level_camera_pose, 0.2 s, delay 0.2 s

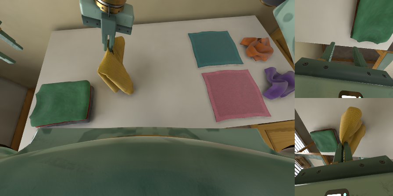R -123 262 274, -33 94 -4, 94 33 11, 4. L -479 308 291, -2 100 -1, 0 -1 -100, 52. Base. Head 0 69. Camera 1290, 0 93 36, 100 0 0
R469565319467594496594533511004 L380577323498600499500499400052 B500500500 E500500

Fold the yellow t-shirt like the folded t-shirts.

R478571319463593495592537510000
